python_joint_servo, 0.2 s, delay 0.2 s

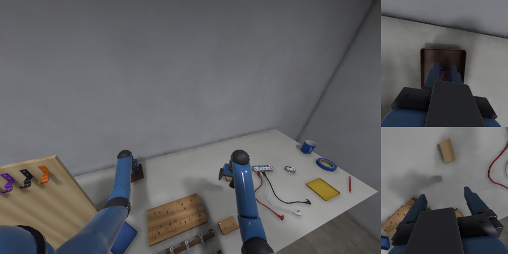R joints -10 29 96 0 -113 10, 610 -119 152, 22 4 -98, 0 -100 -4, 94. L joints 28 40 54 0 -73 0, 659 526 31, 31 16 -94, 47 -88 1, 28. Torso joints 610. Base. Camera 118 16 797, 83 15 -54, 18 -98 0
right.servo_j([-0.179, 0.508, 1.684, 0.001, -1.968, 0.179])
right.gripper.move(0.094)
left.servo_j([0.495, 0.692, 0.942, 0.008, -1.281, -0.009])
left.gripper.move(0.028)
torso.move(0.610)
base.move(0.000, 0.000, 0.000)

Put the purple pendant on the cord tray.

right.servo_j([-0.179, 0.508, 1.685, 0.001, -1.968, 0.179])
left.servo_j([0.494, 0.649, 1.229, 0.007, -1.525, -0.006])
left.gripper.move(0.094)
